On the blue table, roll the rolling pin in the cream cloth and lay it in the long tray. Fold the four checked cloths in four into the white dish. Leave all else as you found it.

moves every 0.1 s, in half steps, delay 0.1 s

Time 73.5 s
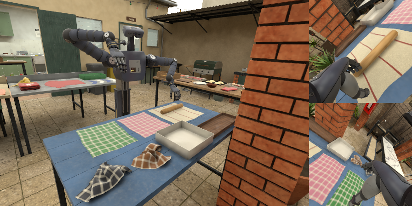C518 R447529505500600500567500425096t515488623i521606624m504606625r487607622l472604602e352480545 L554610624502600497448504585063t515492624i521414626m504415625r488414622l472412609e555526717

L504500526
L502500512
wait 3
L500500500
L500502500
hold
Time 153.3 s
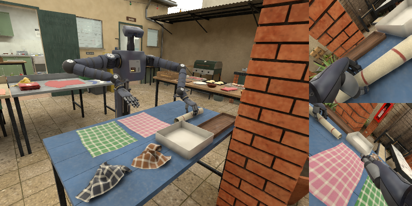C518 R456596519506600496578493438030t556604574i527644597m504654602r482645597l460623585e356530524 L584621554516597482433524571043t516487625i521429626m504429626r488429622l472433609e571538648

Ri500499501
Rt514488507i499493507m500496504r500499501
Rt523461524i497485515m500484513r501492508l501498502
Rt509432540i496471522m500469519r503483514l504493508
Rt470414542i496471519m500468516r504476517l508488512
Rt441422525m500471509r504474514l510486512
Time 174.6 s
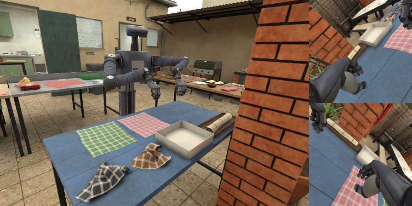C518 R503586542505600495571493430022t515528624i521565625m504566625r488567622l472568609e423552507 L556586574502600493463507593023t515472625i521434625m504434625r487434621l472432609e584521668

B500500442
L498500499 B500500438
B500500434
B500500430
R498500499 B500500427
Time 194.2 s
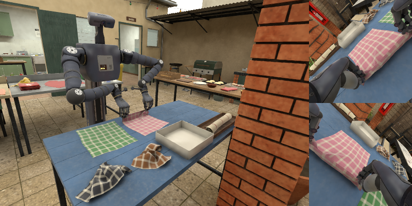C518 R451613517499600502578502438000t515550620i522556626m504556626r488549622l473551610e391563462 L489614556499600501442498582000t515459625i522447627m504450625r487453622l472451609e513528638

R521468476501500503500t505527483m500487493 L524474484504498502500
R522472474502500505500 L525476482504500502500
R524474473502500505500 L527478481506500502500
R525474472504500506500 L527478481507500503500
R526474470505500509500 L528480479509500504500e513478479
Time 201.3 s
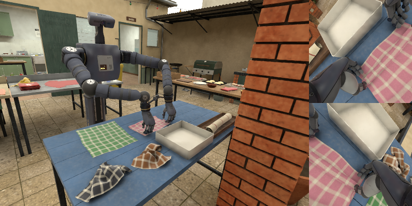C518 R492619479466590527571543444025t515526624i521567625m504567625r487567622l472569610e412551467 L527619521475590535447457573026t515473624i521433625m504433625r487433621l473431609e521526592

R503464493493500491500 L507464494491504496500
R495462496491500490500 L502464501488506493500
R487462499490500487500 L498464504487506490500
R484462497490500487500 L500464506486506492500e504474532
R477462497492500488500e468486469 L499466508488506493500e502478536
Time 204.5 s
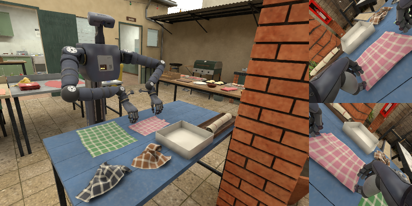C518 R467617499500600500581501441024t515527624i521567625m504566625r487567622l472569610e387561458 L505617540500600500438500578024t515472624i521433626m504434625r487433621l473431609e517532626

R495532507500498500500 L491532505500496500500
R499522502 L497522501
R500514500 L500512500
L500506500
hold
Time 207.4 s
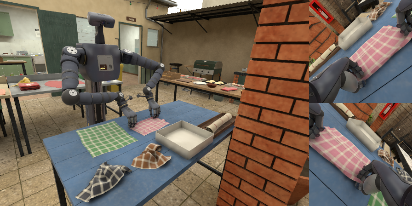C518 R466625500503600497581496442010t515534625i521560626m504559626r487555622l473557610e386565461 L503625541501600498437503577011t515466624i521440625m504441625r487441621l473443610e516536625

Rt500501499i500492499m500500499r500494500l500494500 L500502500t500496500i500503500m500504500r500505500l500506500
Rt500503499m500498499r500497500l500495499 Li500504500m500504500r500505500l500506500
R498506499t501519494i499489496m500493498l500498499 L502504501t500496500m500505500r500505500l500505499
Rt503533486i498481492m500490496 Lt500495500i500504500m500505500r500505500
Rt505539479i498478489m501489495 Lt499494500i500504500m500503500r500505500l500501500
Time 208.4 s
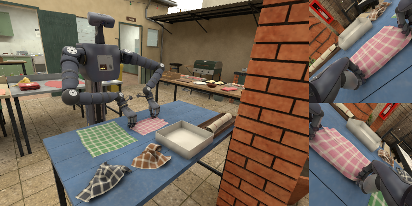C518 R466625500503600498581496442000t516541623i521555626m503555625r487549621l472551609e385565461 L503625541502600498437503577001t515463625i521449626m504446625r487453622l473451609e516537625

Rt504536480 Lt503467486i498515493m500507497
Lt506457476i498522488m500509495
L502504501
Lm501508496
hold
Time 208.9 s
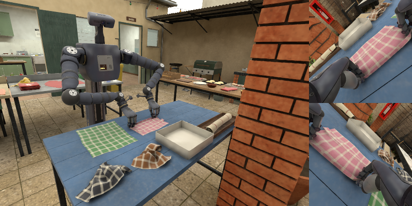C518 R466625500503600498581496442000t516541623i520556626m504555625r487549621l472551609e385565461 L503625541502600497437503577000t513458624i521447626m503448624r487453622l473451609e515537625

Li498524488
hold
Lt507462478
L500506500
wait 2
L500504500
hold
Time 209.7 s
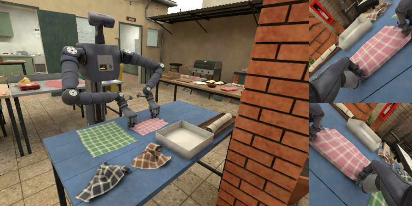C518 R466625500503600498581496442000t516541623i520556626m504555625r487549621l472551609e385565461 L503625541502600497437503577000t514457624i522447626m504447624r487453622l473451609e515537625

hold
R496504498
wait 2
R499500497 L502500501
R499494497 L503494499
R502482494 L506482496
R507470494500498500500 L507468494
R510456491500496500500 L510456491
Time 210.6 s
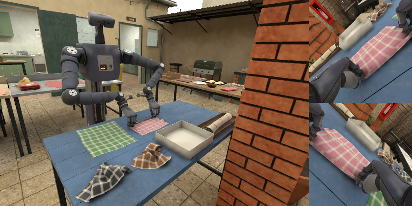C518 R466623500503600498581496442000t516541623i520556626m504555625r487549621l472551609e386564460 L504622540502600497437503577000t514456624i522447626m504447624r487453622l473451609e516535626

R512448488 L512450488
R514444487502498501500e514470482 L514446487500498500500
R517444485e516468483 L518444484
R519444486500498500500e514470487 L520446483500498500500
R519446486500496500500e514472488 L520446483500498500500
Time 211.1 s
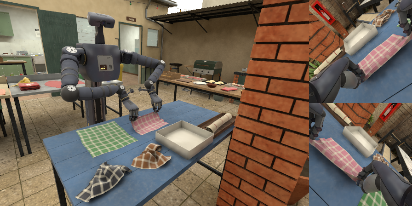C518 R471606496503600498583497444000t516542623i520556626m504555625r487549621l472551609e389556455 L508607536502600497436503576000t514456624i522447626m504447624r487453622l473451609e517528627

R520448484e514472488 L520446484500498500500
R520448483500498500500 L519448486500498500500
R522450483 L517450490500498500500
R524454484500496500500 L513452495500496500500
R529454484499490502500 L509456499502490501500e503480499
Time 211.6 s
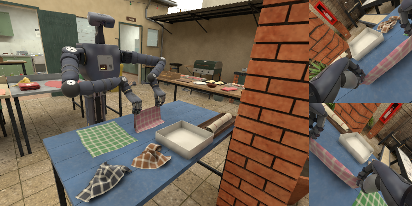C518 R477592491503600499584497446000t516542623i520556626m504555625r487549621l472551609e392549453 L513592533502600497434503575000t514456624i522447626m504447624r487453622l473451609e518522628

R532456485499484502500 L508456506502484501500e503478499
R536456487502482501500 L511456509502482501500
R541456489502480501500 L512456512502480501500
R546456494499480502500 L513458514502480501500
R550462495499480502500 L517462516501480503500
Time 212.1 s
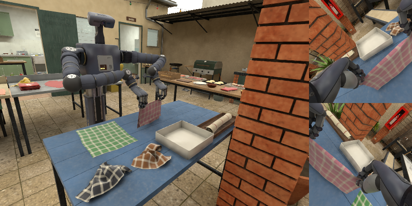C518 R486581488501600499592499460000t516542623i520556626m504555625r487549621l472551609e398540451 L516581535501600499423502564000t514456624i522447626m504447624r487453622l473451609e518517629

R552470496501480503500 L517470516501480503500
R553478498502480501500e531474509 L516478513502480501500
R553486498500478500500 L513488514502478501500
R553496498500478500500 L512494514502476501500
R554500501500476500500 L512500514502476501500
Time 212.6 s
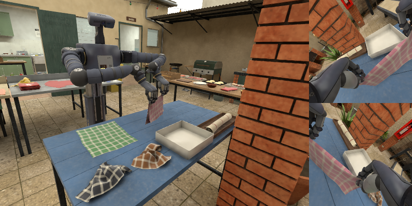C518 R502575487499600500598501481000t516542623i520556626m504555625r487549621l472551609e407534455 L520575539500600500410500545000t514456623i522447626m504447624r487453622l473451609e518516629

R553502503500474500500 L511504515500474500500m501510495
R556504506501474498500 L508504517500474500500
R555508508501474498500 L506506516501476498500e504494491
R547508507498478499500 L505508513501478498500e504496491
R539508506498484499500 L504508510500482500500
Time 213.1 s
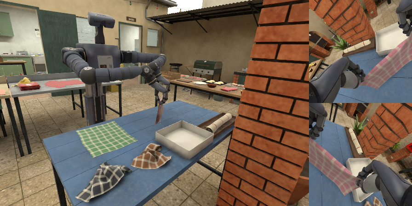C518 R516576489499600500600501504000t516542623i520556626m504555625r487549621l472551609e417533463 L523576543500600500403500525000t514456623i523447626m504447624r487453622l473451609e518516627

R526506505500490500500 L501506507502488501500
R514504504501494498500 L500504504502494501500
R504502500 L499502502500498500500
hold
R500500500500500500500
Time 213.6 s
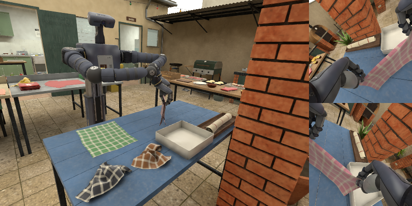C518 R521578490500600500599500511000t516542623i520556626m504555625r487549621l472551609e420533466 L523577545500600500401500517000t514456623i523447626m504447624r487453622l473451609e519516627

R500500500
hold
hold
hold
hold
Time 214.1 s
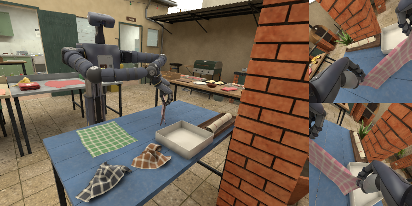C518 R521578490500600500599500511000t516542623i520556626m504555625r487549621l472551609e420533466 L523577545500600500401500517000t514456623i523447626m504447624r487453622l473451609e519516627

hold
hold
hold
hold
Le498522506
Le494544508
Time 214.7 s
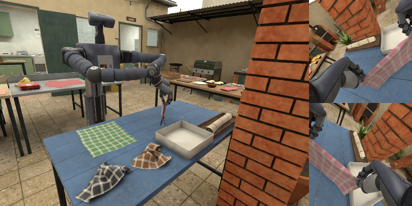C518 R521578490500600500599500511000t516542623i520556626m504555625r487549621l472551609e420533466 L523577545500600500401500517000t514456623i523447626m504447624r487453622l473451609e518518627

Le493546506
Le493540506
Le492540503
Le490542502
Le489544500
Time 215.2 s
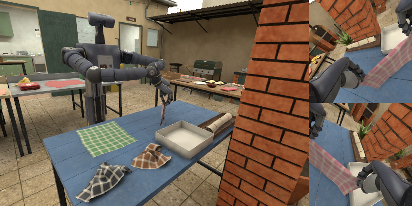C518 R521578490500600500599500511000t516542623i520556626m504555625r487549621l472551609e420533466 L523577545500600500401500517000t514455623i523447626m504447624r487453622l473451609e516530628

Le487548499
Le487546499
Le486546498
Le483550495
Le480554491
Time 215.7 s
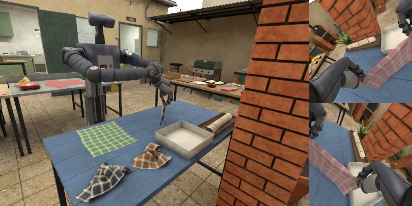C518 R521578490500600500599500511000t516542623i520556626m504555625r487549621l472551609e420533466 L523577545499600500401499517000t514455623i523447626m504447624r487453622l473451609e512543628

Le477556488
Le473558486
Le470560483
Le467560480
Le465560474
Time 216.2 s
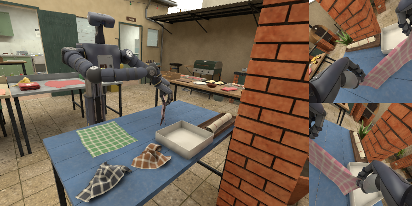C518 R521578490500600500599500511000t516542623i520556626m504555625r487549621l472551609e420533466 L523577545499600500401499517000t514455623i523447626m504447624r487453622l473451609e505559624

Le462560471
Le459558468
Le457556464
Le457550464
R498502499 L498504499
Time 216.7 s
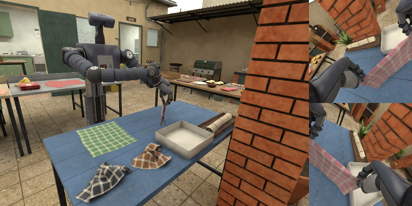C518 R521578490500600500599500511000t516542623i520556626m504555625r487549621l472551609e420533466 L523577545499600500401499517000t514456623i523447626m504447624r487453622l473451609e493575615

R498508499 L496508500
R496516500501500498500 L494516500499500497500
R491522501500498496500 L491524501500500496500
R487530501500498496500 L487530501500500496500
R482536501500500496500 L480534500498498495500
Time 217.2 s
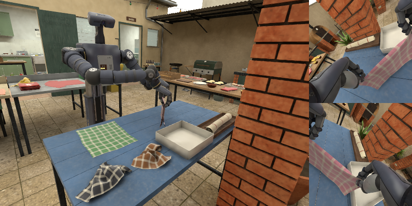C518 R520583490502600500599498512000t516542623i520556626m504555625r487549621l472551609e418537465 L521583545502600500401502517000t514456623i523447626m504447624r487453622l473451609e489577617

R478536500500500494500 L477536499499500493500
R476534501500500494500 L474534500499500493500
R473532502502500494500 L471532501499500493500
R469530502502500494500 L470530500499500493500
R465530500500500494500e463520480 L467530501499500493500
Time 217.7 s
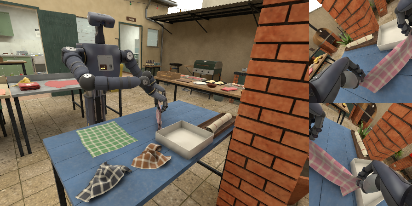C518 R512593490508600501599492511000t516542623i520556626m504555625r487549621l472551609e409544461 L513593545509600498402509517000t514456623i523447626m504447624r487453622l473451609e482581623

R465528500500500494500 L463530500498500495500
R463528500500500494500 L463528500500500496500
R463528500500500494500 L464528502500500494500
R463530500502500494500 L464528502499500493500
R465530500502500494500 L464528502499500493500
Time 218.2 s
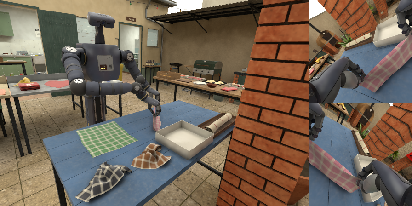C518 R503600490514599502598486511000t516542623i520556626m504555625r487549621l472551609e398551457 L505600545514599497402515516000t514456623i523447626m504447624r487453622l473451609e475583627

R465528500500500494500 L465530500499500493500
R465528500500500494500 L465530500499500493500
R465530500501500492500 L465530500500500494500
R467530501501500492500 L467530501500500494500
R468530499500500494500 L467530501498500495500
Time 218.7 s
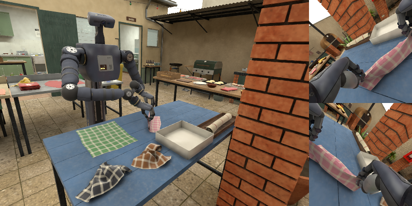C518 R493609491521598502597478511000t516542623i520556626m504555625r487549621l472551609e387558456 L494609545522598497404522516000t514456623i523447626m504447624r487453622l473451609e468586630

R468530499500500494500 L467530501498500495500
R467530501500500494500 L467530501499500493500e465508507
R465530500501500492500 L465528500499500493500
R465528500501500492500 L465528500499500493500
R465528500500500494500 L464528502499500493500
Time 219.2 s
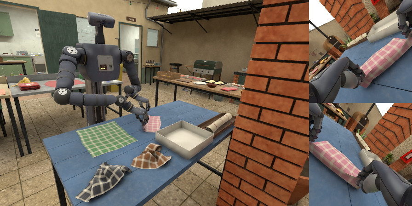C518 R485616491527596503595472511000t516542623i520556626m504555625r487549621l472551609e375564457 L486617545527596495405528516000t514456623i523447626m504447624r487453622l473451609e459587632

R465526500500500494500 L464528502499500493500
R465526500500500494500 L465528500499500493500
R470522500500500494500 L471522501
R476518501 L476516501500500496500
R485512500501500498500 L485510500
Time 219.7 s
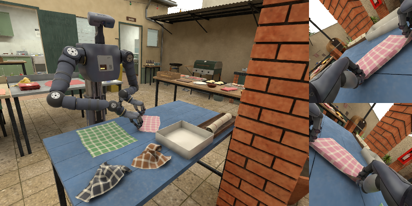C518 R476623491533594503594467511000t516542623i520556626m504555625r487549621l472551609e364569460 L477623546533594494407534516000t513455623i522447626m504447624r487453622l473451609e453589633

R492506499501500498500 L491506501
R498502499
hold
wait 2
R498500499t503531483i499477490m501491496r500501500l500501501 L500500500501498498500t506468482i497521490m501508496r500499500l499499500
Rt501514493i500490495m500499498r500508501l499507501 Lt504486493i498508496m501500499r500491501l499495500
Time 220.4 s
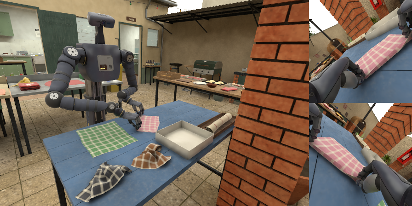C518 R475624491533594504594466511000t516542623i520556626m504555625r487549621l472551609e363569460 L477624546533594494407534516000t513455623i522447626m504447624r487453622l473451609e452589632

Rt499494500i500505499m500508500r500515500l500512501 L500500500500500500500t502508500i499493499m500491501r500487501l499485500
Rt498486501i500510499m499510500r501512500l500515500 Lt502517501i500487500m500488501r500485500l500483500
Rt498483502i500510500m500510501r500509500l501509499 L499500502t503519502i499487500m500489501r501489499
Rt499490502i500506500m500505501r500505500l501506499 Lt501512501i500492500m500495500l501494500
Ri500501500m500501500 Lt500503501i500499500r500497500
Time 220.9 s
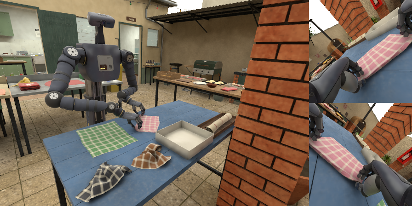C518 R475624491533594504594466511024t515527624i521566625m504566625r488565622l472567609e363569460 L477624546534594494407534515024t516472624i521433625m504433626r488435621l472433609e452589632

Lt499501500
Rt500501500
R497500501
L497500501
R496498500501500498500 L496498500
R494498500 L496498500
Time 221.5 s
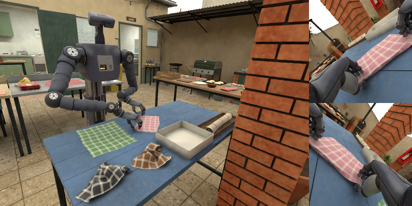C518 R475624491534594504594466511023t515528625i521566625m504566625r488566622l473568609e362569460 L476624546533594494407534515024t515472624i521434626m504434625r487434622l473432610e451589632

L496498500501500498500
R498498499 Lt500499500
hold
hold
R500500500
hold
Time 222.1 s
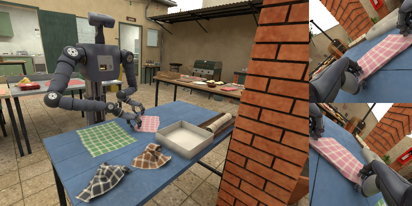C518 R474623491534594504593466511023t515528625i521566625m504566625r488566622l473568609e361569460 L475623546534594495407535515023t515472624i521434626m504434625r487434622l473432610e451589632

hold
R497496501 L496496500
R494492500 L493492501499500502500
R489484500501500503500 L488484502
R485478500500500504500 L485476500500500504500e500502496
R487468501500500506500 L485468500501500507500e499502493
R491462501498500510500 L492462499501500509500e483504495
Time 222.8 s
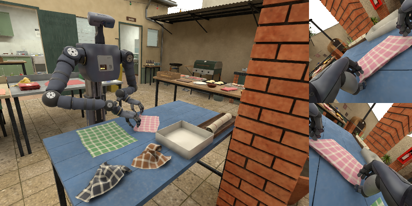C518 R471619491532595504594468510023t515528625i521566625m504566625r488566622l473568609e359566457 L473619546532595495407532516023t515472624i521434626m504434625r487434622l473432610e450589632

R500458500497500512500e522466473 L500460500502500512500e467506495
R506458500498500514500 L504458500503500514500e463506491
R511458500498500514500 L509456499503500514500e463508484
R514458502498500514500 L515456500501500513500e464510478
R522456500498500514500 L524456499501500513500e472512469
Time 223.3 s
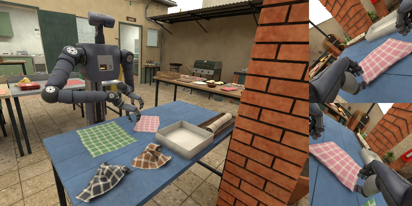C518 R472607491519598502598481511023t515528625i521566625m504566625r488566622l473568609e367558451 L473606546519598496403519516023t515472624i521434626m504434625r487434622l473432610e441591628

R528456501499498513500 L526458500503500512500e490512461
R529464499499500513500 L529464499502500510500e509510463
R524472499500500511500 L527472498501500509500e518506468
R519480501500500506500 L520480500
R512488498 L511488500501500503500
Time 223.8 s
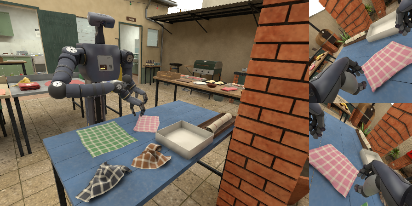C518 R478598491509600502599491511023t515528625i521566625m504566625r488566622l473568609e379551449 L480598546509600498402509516023t515472624i521434626m504434625r487434622l473432610e442594620

R504494500 L504494500
R500498500
hold
hold
R499500502500502500500t500496499i500504500m500503500r500504500l500504500 L504500500500502500500t500504500i500496500m500497500r500496500l500496500
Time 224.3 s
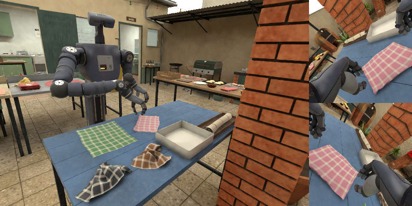C518 R479597491509600501599491511023t515528625i521566625m504566625r488566622l473569609e380551449 L481597546509600498402509517023t515472624i521434626m504434625r487434622l473432610e442594619

R497500503500506500500 L508500497500506500500
R496500505502510501500t500497500 L516500494499512502500
R494500508502514501500 L524500490499516502500
R492502509501520503500 L533502488499524502500
R490502513502526501500 L539504484499530502500
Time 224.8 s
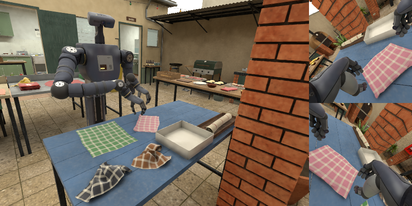C518 R477597492508600501600492497030t515524624i521570625m504569625r487570622l472572609e380554451 L487597543507600497406507533030t515476624i521430626m504431625r487430622l473428610e448593621

R491502516504528502500 L538504481498530504500
R491502516504528502500 L536502483497530503500
R491504511502528501500 L535504484497532501500
R490506513502528501500 L533506484499532502500
R492506514501528503500 L529504482498530504500
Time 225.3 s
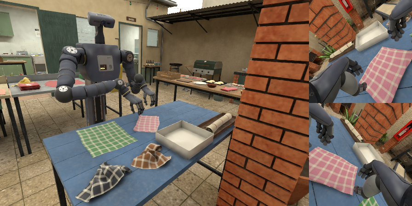C518 R475598496508600502596493472030t515524625i521570625m504569625r487570622l473572609e381561456 L496598539503600495418506557030t515476624i521430626m504431625r487430622l473428610e460590625

R492506514504526502500 L527504483497530503500
R492506514504526502500e515516517 L524506484497532503500
R494506515502526501500 L518506484498532504500
R496506516503524499500 L517506481498530504500
R497508518503522497500 L517506481498530504500
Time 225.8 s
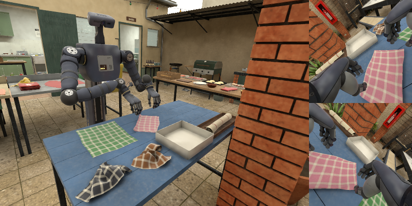C518 R473600501508600503585495447030t515524625i521570625m504569625r487570622l473572609e385566461 L502600533497600493440504580030t515476624i521430626m504431625r487430622l473428610e471585628

R499508519502524496500 L516508483498530504500e540476508
R500508522502524496500 L514508482498532504500e539478506
R503510523503522497500 L514510482496532505500
R503510523503522497500 L512510481498530506500
R505510524503524497500 L510512481498530504500
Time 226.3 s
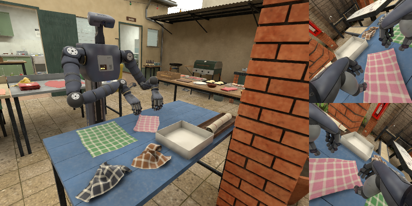C518 R473602506512599504572494431030t515524625i521570625m504569625r487570622l473572609e389573470 L505603528491599493464503593030t515476624i521430626m504431625r487430622l473428610e481580628

R505512524503524497500 L509512480498530504500
R507516525503522497500 L508514482498530504500
R507516525503522497500 L507514483497530503500
R508518523503524497500e521514537 L504516484498530506500
R508520523501524498500 L504518484498532506500
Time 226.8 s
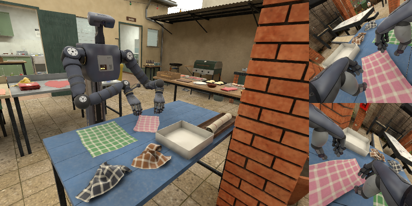C518 R476607513516599504555495416030t515524625i521570625m504569625r487570622l473572609e394578481 L507607523486599495492504600030t515476624i521430626m504431625r487430622l473428610e488577623

R507520520501522498500 L502520486498532504500
R507524518503524497500 L499524487498530504500
R508534517503526497500 L497536488499528502500
R509544515501524498500 L495546487500526500500
R505548513500520500500e509508534 L492546488500522500500
